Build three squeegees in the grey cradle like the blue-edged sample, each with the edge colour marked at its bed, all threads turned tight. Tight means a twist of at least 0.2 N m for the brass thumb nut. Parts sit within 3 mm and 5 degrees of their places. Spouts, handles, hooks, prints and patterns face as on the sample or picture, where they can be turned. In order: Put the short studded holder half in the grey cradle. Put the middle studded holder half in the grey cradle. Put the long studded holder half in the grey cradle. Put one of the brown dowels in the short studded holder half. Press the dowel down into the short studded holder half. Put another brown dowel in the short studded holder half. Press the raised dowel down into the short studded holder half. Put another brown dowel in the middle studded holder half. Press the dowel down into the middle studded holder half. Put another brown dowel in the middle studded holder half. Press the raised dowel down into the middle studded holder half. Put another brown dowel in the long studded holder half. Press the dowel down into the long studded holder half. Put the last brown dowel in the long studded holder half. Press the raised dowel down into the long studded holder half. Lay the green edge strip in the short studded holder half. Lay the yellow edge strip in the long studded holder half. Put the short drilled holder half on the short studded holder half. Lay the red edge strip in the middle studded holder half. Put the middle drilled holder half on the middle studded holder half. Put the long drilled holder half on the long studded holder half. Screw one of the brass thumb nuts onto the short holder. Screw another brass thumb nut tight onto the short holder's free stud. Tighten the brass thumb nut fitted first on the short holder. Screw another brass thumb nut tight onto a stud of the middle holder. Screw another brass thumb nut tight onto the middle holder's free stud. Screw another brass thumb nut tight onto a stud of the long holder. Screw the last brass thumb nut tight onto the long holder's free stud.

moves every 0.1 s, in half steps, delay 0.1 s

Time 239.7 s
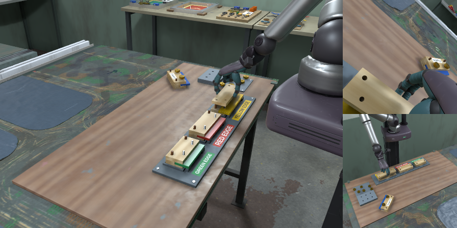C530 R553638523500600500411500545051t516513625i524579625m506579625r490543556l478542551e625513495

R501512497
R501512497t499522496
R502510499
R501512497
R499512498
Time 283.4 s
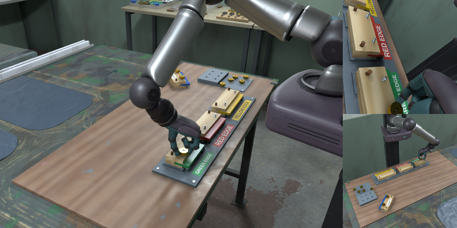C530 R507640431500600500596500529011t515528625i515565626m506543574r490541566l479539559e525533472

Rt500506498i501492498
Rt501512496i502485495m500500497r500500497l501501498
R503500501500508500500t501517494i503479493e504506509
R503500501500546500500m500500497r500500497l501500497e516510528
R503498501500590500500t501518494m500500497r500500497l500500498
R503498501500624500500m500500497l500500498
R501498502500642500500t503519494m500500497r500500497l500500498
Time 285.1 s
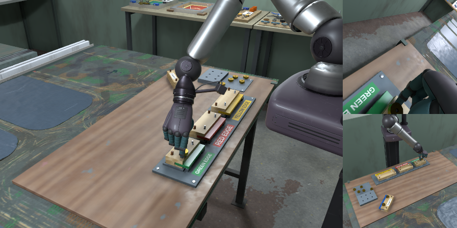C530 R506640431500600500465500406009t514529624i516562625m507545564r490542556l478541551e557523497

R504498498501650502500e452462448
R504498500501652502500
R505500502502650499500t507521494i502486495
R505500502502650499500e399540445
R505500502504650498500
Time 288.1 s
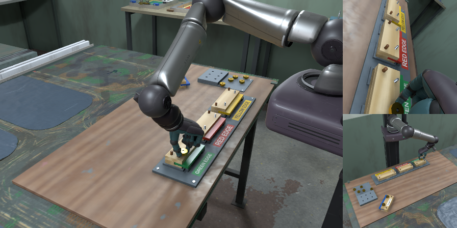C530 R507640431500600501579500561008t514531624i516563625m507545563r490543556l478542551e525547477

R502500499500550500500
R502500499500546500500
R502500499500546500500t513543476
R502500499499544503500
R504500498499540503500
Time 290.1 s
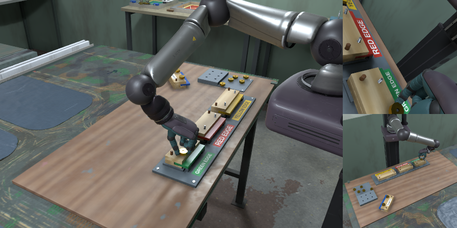C530 R507640431501600501600499507009t513531624i516563625m507545563r490543556l478542551e530551485

Rt500497500i500503500
Rt500494500i500505500m500500501
Rt502492500i500508500m500499505r500499502l500499501
Rt502495500i499506500m500499506r500498506l500498505
Ri499502500m500500506r500499505l500499504
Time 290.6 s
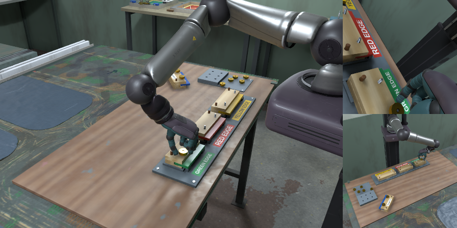C530 R507640431501600501600499506018t513524624i516571626m507544566r490542557l478541551e531551485

R503498501t502497501i499499500m500500506r500497505l501499506
R503496501m500499505r500498504
R503492501t503497501i500499500l501499504
R503478507r500500502l500500502
R508464518500498500500m500500501
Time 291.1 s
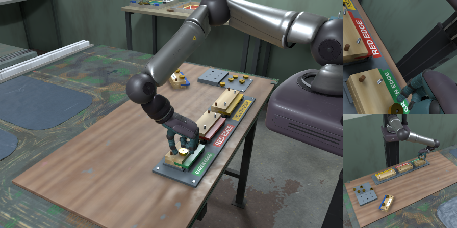C530 R507639431501600501600499506018t515524624i515571626m507543573r490539564l479539559e531551485

R521456550500492500500r500501501
R537458584500480500500t499501500r500501501
R547470613500458500500
R554484629500434500500e573460550
R554494634500412500500e572456542
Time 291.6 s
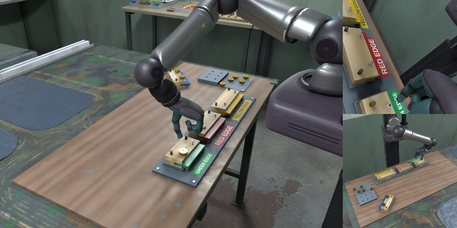C530 R512632445500600500598500520019t516523625i515571626m507543574r490540566l478539559e538544491

R555498637500396500500e582450541
R555498637502388499500e592440537
R557498636502384499500e609434537
R557498636503382501500e629426533
R555498637503380501500e650422526
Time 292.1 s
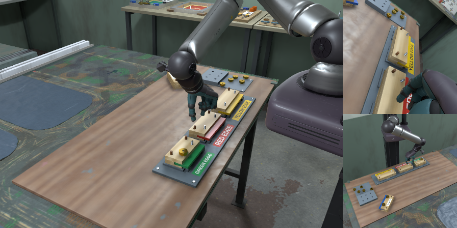C530 R521632473499600500561501579019t515523625i515571626m507543574r490540566l478539559e555533500

R555498637503380501500e669420516
R557498636502380499500e684420499
R556498635502380499500e692424482
R556498635502380499500e688432467
R558498634503380501500e672446456
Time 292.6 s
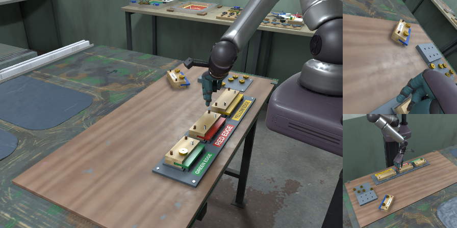C530 R531632501499600499484501599019t515523625i515571626m507543574r490540566l478539559e588518504

R559498636503380501500e643460453
R562498637503380501500e610478463
R562498637503380501500
R562498637503380501500
R562498637500380500500
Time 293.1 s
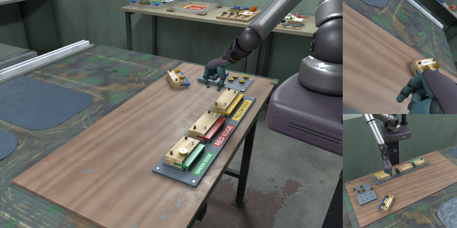C530 R541632528499600500417499556019t515523625i515571626m507543574r490540566l478539559e615510497

R562500637500382500500e510580544
R564500638500386500500
R561500635500400500500
R559504629500418500500
R553522616499444498500
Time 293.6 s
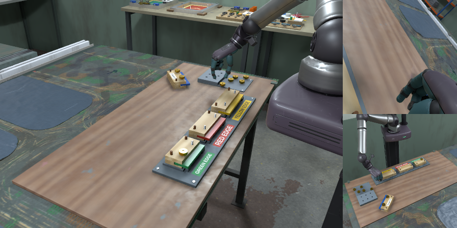C530 R552632557499600500402499482019t515523625i515571626m507543574r490540566l478539559e617525504

R545540596499468498500
R529548564
R517546534502494499500
R507530512
R503516503
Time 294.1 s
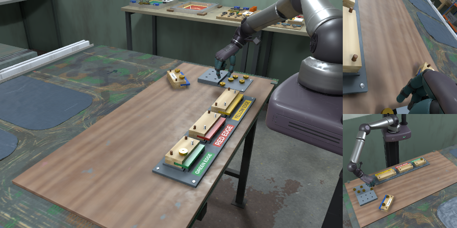C530 R558640572499600499407499463019t515523625i515571626m507543574r490540566l478539559e608547512

hold
hold
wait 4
R498496496
R498496494
hold
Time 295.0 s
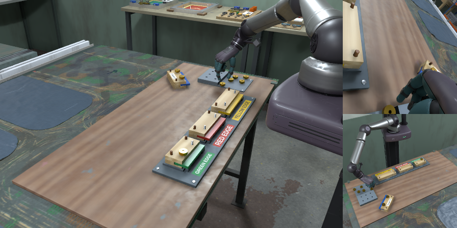C530 R558642573500600500407500462019t515523625i515571626m507543574r490540566l478539559e607549513

hold
hold
R499510498500498500500
R497520497500496500500
R497530497
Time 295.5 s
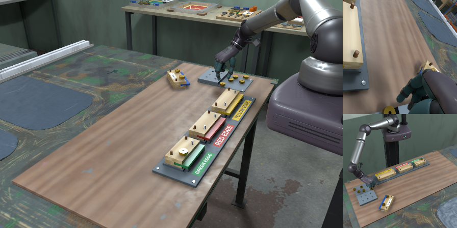C530 R558642572500600500407500462019t515523625i515571626m507543574r490540566l478539559e607549513

R497534497500496500500
R499530498
R499526498
R499514498
hold
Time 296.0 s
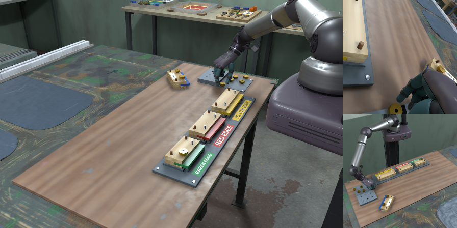C530 R558648573500600499408500460019t515523625i515571626m507543574r490540566l478539559e605555513

hold
hold
Rt500505500i500494500
hold
Rt500505500i500494500
Rt499505500i500494500
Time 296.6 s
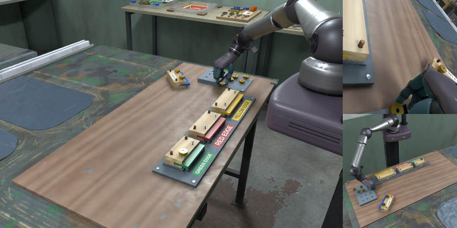C530 R558649572500600499408500460012t516527625i515566626m507543574r490540566l478539559e605556513

Rt499505500i500494500
Rt500503499i500495499
Rt502510497i502490496m500500498r500500498l501500498
Rt502516495i503484494m500500497r500500497
R501496497t502518494i503484494m500500497l501500497
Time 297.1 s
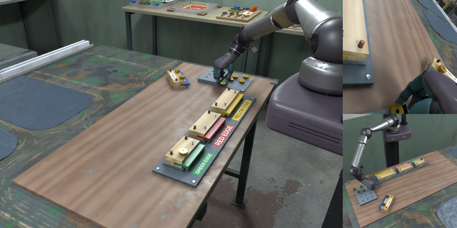C530 R558649572500600499408499460010t515528625i515563625m507543573r490540565l479539558e605556513

R501478497t501518494i502483494m500500497r500500497
R500454496m500500497r500500497l501500498
R496420486m500500497l500500498
R490398472500496500500m500500497r500500497l500500498
R478406438500486500500
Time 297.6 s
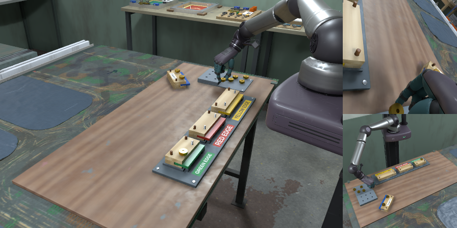C530 R557642572500600500408499460009t515529624i515563625m507544568r490540561l479539555e606551513

R466430404500470500500t502517495m500500497r500501497l500501498
R457460377500448500500
R454480363500426500500m500500497l500501498
R449492359500412500500
R449496359500404500500m500501498r500501499l500501499
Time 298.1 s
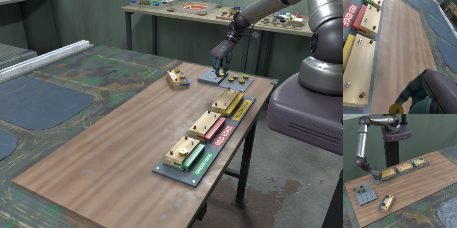C530 R550631552500600500424500435009t515529624i515563625m507544564r490541557l478541552e608533509

R451498358500400500500
R450498356498398501500
R450498356498398501500r499501499l500501499
R451498358499398498500
R449496359500400500500
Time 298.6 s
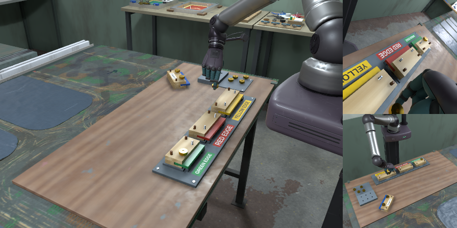C530 R541631523499600500483500401009t516529624i515563625m507545563r490542556l478542551e598526508

R449496359500400500500
R451498358500400500500
R451498358500400500500
R451498358500400500500
R451498358499400498500e392496469
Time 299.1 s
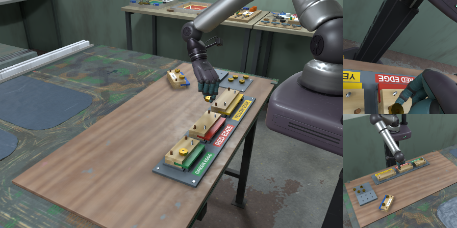C530 R531630495499600500551501414009t516529624i515563625m507545563r490542556l478542551e581521504

R451498358499400498500
R451498358500400500500
R452498360500402500500
R452498360500408500500
R455498367500426500500
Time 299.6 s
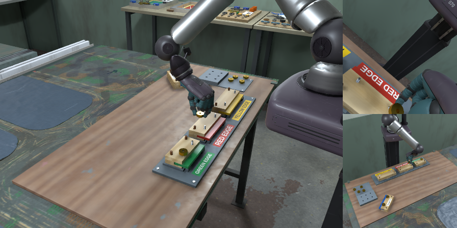C530 R521630467500600500594500466009t516529624i515563625m507545563r490542556l478542551e558520496

R457500377500446500500
R468500403498468501500
R477502429
R489502457498494501500
R495500478
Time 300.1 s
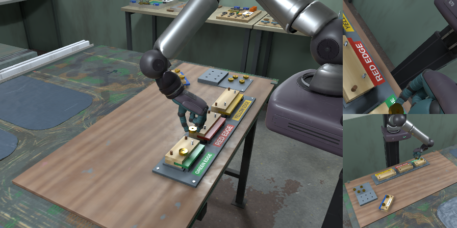C530 R514631446500600500600500497009t516529624i515563625m507545563r490542556l478542551e540522484

hold
hold
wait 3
R503500503
R504500505
hold
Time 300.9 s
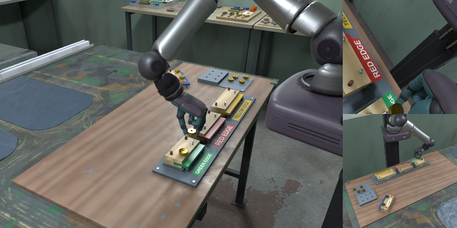C530 R513631444500600499600500497009t516529624i515563625m507545563r490542556l478542551e539523483

hold
hold
hold
R506512500
R508524499
R508528499502500499500
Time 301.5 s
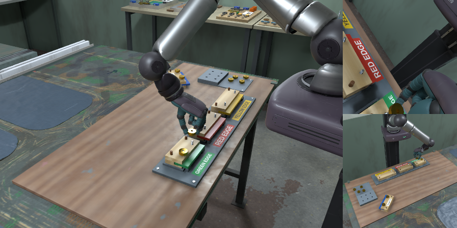C530 R514632444500600499600500497009t516529624i515563625m507545563r490542556l478542551e539523483

R506522498
R504514498
hold
hold
hold
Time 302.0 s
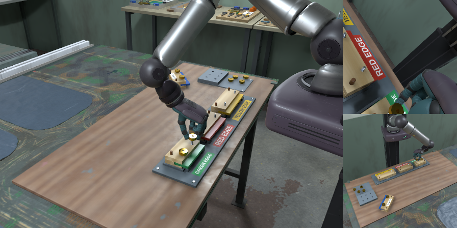C530 R514636444500600500600500497009t516529624i515563625m507545563r490542556l478542551e537526483

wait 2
R502500499
R502502499
R503506501
R503508501
R503510501
R502512499
R504512498
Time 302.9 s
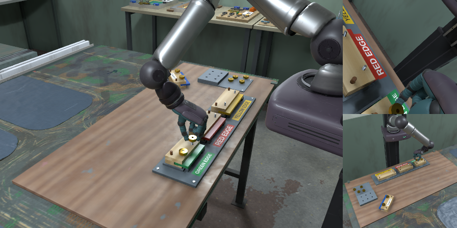C530 R514637444500600500600500497009t516529624i515563625m507545563r490542556l478542551e536527483

R504510500
R504506500
hold
hold
R503500501501506502500t501519494r500501500
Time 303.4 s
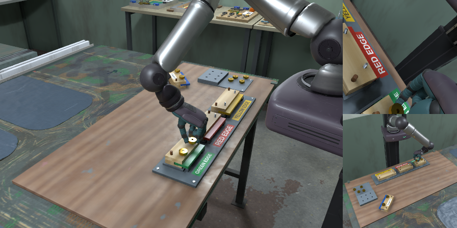C530 R514639444500600500600500497009t516529624i515562625m507545563r490542556l478542551e536528483

R503500501501544502500e524508527
R503500501499588503500
R503500501498624501500
R503500501498642501500
R501500502498648501500
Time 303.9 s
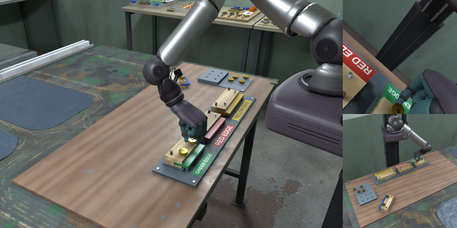C530 R514639444499600500588501453009t514529624i515563625m507545563r490543556l478542551e541529489

R501500502498650501500
R501500502498650501500
R501500502498650501500t504519494i503482494
R501500502498650501500
R499500503498650501500
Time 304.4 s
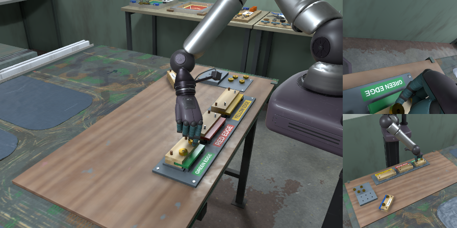C530 R514639444500600500506500400009t514530624i515563625m507545563r490543556l478542551e561525499

R499500503498650501500
R501500502500650500500
R501500502500650500500
R501500502500650500500e485500495
R502500504501650502500
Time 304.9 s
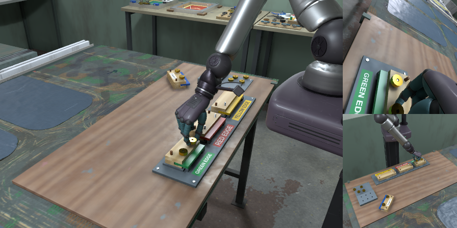C530 R514639444500600499418500443010t515529624i515562625m507545563r490543556l478542551e572517500

R505502502502650499500
R506502504502650499500e407578500
R507502501502648499500
R507502501504648498500e377606482
R507502501504648498500
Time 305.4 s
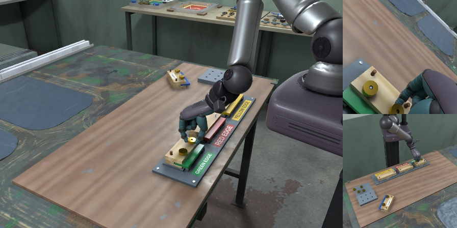C530 R513639444499600498409500541010t515529624i515562625m507545563r490543556l478542551e560527500

R506500500503648497500e395612466
R506502500503648497500e410592462
R506502500501648497500e420548449
R506502498501648497500e431504444
R506500498502650499500e448490453
